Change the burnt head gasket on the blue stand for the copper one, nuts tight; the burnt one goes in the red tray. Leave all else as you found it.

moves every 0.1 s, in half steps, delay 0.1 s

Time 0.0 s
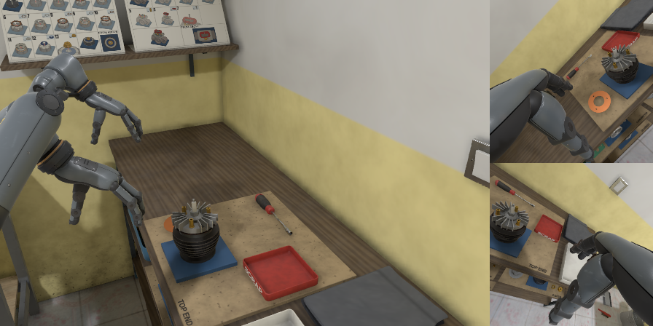C525 R430602418500600500598500518096t517487622i529606624m506607625r482607621e401583328 L406602517501600500402501481096t517513622i529394623m506393625r482393621e316612536

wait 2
R496502502504500503500
R493504504507500505500
R487506505510502511500e497502490
R480508506515502515500e494502485
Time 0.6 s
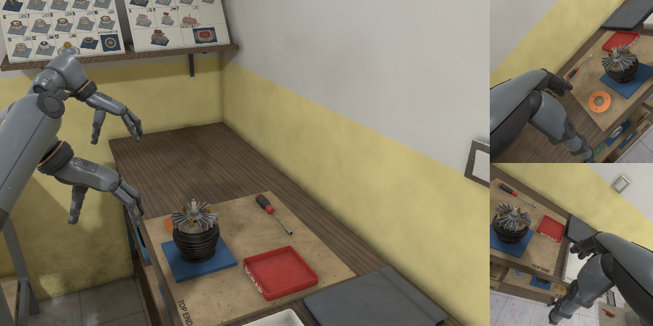C525 R429603419497600504598502518096t517487622i529606623m506607625r482607621e401584328 L406602517501600500402501481096t517513622i529394623m506393625r482393621e316612536

R476508510521502518500e492506481
R470506511525504525500e492508480
R465504514529506530500e491514475
R459500517532510535500e490514473
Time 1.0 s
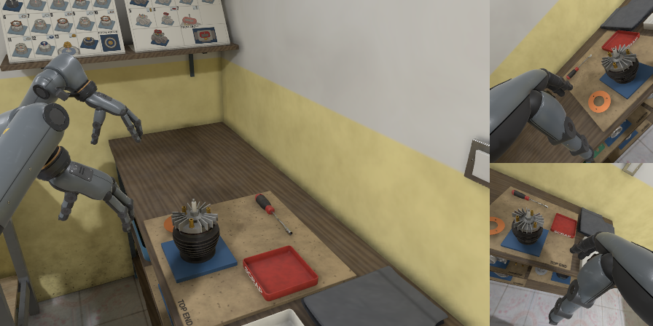C525 R423605422482596520597515517096t517487622i529606623m506607625r482607621e399585324 L406602517501600500402501481096t517513622i529394623m506393625r482393621e316612536

R455494517536512542500e487512471
R454484515540516547500e482512466
R454474515543520552500e480516463
R456462514545524560500e479516464
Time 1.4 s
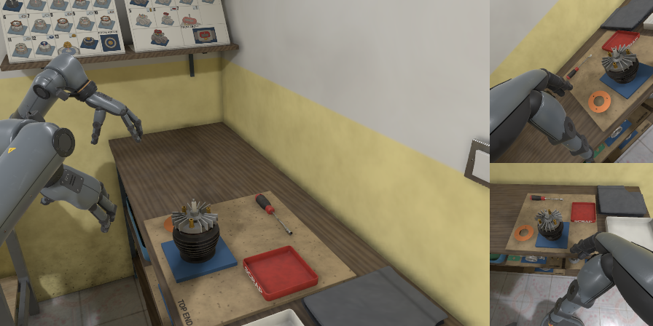C525 R412602427458577549590540515096t517487622i529606623m506607625r482607621e396587318 L406602517501600500402501481096t517513622i529394623m506393625r482393621e316612536

R463450511544528567500e476514463
R472440508545532573500e471510461
R487430505546536580500e468510460
R505420497546540587500e467514459
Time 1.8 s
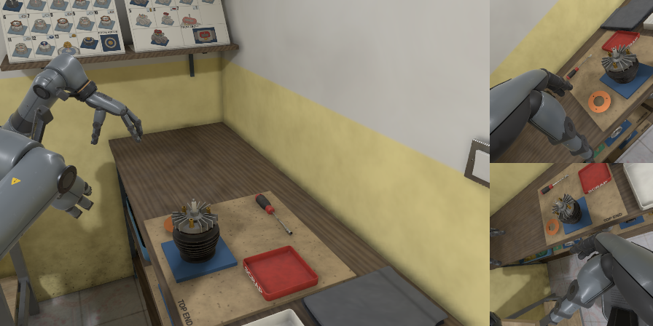C525 R404589430446529579564575517096t517487622i529606623m506607625r482607621e391590310 L406602517501600500402501481096t517513622i529394623m506393625r482393621e316612536

R525416487544542592500e464508462
R547420478543544599500e462508461
R568428466543546604500e458504463
R591440454541550607500e456502464
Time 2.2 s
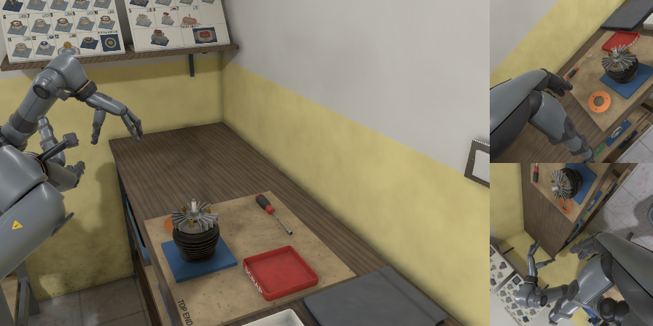C525 R412569427477469592510593534096t517487622i529606623m506607625r482607621e383592302 L406602517501600500402501481096t517513622i529394623m506393625r482393621e316612536

R607458441541550612500e455500467
R618482431540552615500e456496471
R624506419540552615500e455492474
R624512405543556611500e454486477
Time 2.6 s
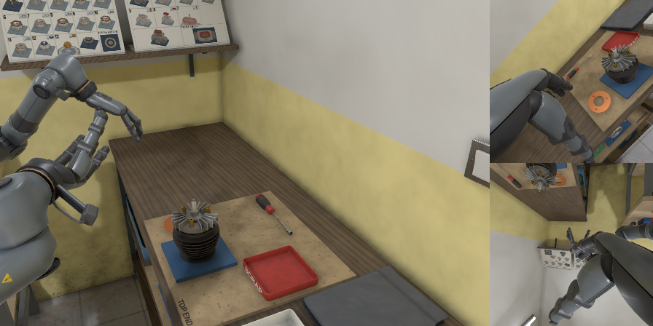C525 R438561413547452574460563566096t517487622i529606623m506607625r482607621e374591295 L406602517501600500402501481096t517513622i529394623m506393625r482393621e316612536

R616500394547562602500e454476481
R599486387549566594500
R577486385550566587500
R554490388551562579500
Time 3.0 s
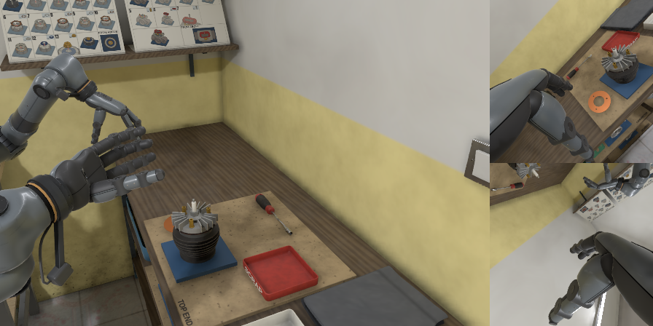C525 R463562387596489527473503596096t517487622i529606623m506607625r482607621e364586290 L406602517501600500402501481096t517513622i529394623m506393625r482393621e316612536

R531496396547558572500
R509494409542554564500e474480498
R495500421538548559500
R487520432533542559500
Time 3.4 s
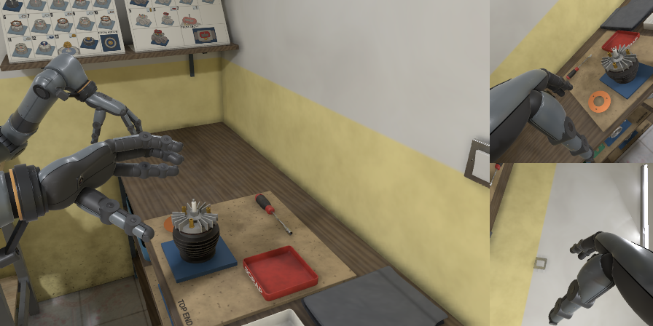C525 R468564365593537491522467592096t517487622i529606623m506607625r482607621e356580290 L406602517501600500402501481096t517513622i529394623m506393625r482393621e316612536

R479536443531536558500
R473550453528532558500
R469560462524528558500
R468570469521522557500
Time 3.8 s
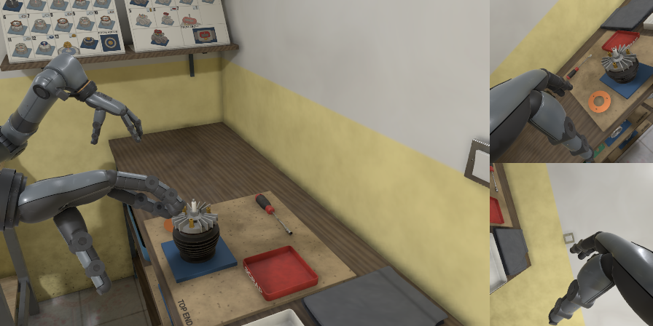C525 R462574352564575483559465573096t517487622i529606623m506607625r482607621e353578290 L406602517501600500402501481096t517513622i529394623m506393625r482393621e316612536

R469578476519518553500
R471576479519516549500
R471568484517514545500
R471556488514512540500
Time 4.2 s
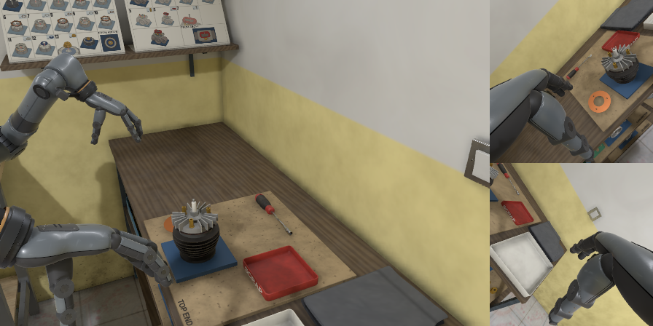C525 R454591348529595490579482559096t517487622i529606623m506607625r482607621e351577289 L406602517501600500402501481096t517513622i529394623m506393625r482393621e316612536

R473546492511508535500
R477536494510506527500
R480526497508506520500
R486516499506504515500
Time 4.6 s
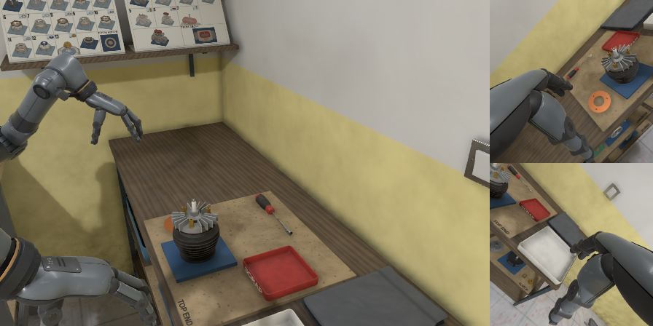C525 R448601346506600498585496553096t517487622i529606623m506607625r482607621e351577289 L406602517501600500402501481096t517513622i529394623m506393625r482393621e316612536

R491508500502502508500
R497504499
hold
hold
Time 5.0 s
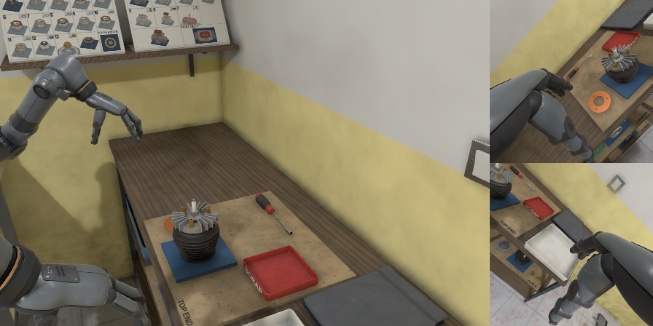C525 R446602346500600500586500551096t517487622i529606623m506607625r482607621e350577289 L406602517501600500402501481096t517513622i529394623m506393625r482393621e316612536

hold
B507500505
B519500515
R505502502501500502500 B534501528
R513506507 L510506506 B546502539
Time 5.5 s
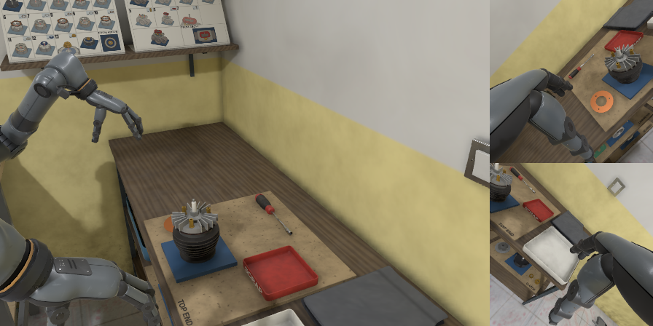C525 R451602350501600500584499554096t517487622i529606623m506607625r482607621e355577291 L406601520501600501402501479096t517513622i529394623m506393625r482393621e317612537

B555502545
R506502508 B559503546
B559503546
B555502543
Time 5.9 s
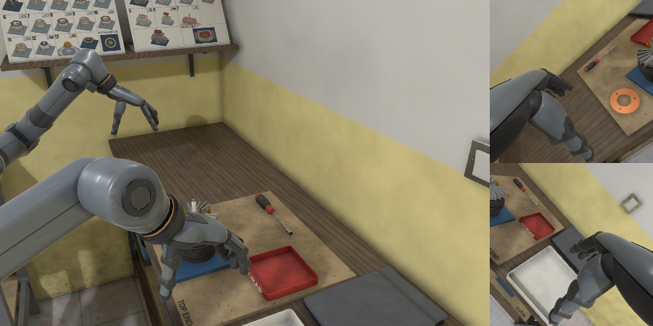C525 R483603379500600500576500565096t517487622i529606623m506607625r482607621e392577304 L414602540500600500406500466096t517513622i529394623m506393625r482393621e322612543

B549502536
B538501529
R495498496 B524501519
R492496493 L495496494 B510500507
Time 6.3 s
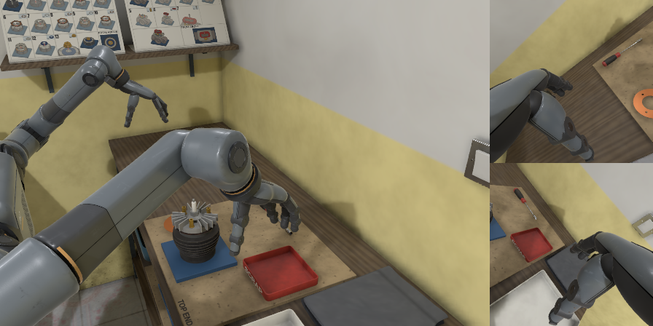C525 R504603403499600500569501573096t517487622i529606623m506607625r482607621e424577320 L419603556500600500410500456096t517513622i529394623m506393625r482393621e326612549

hold
L492494493
hold
hold
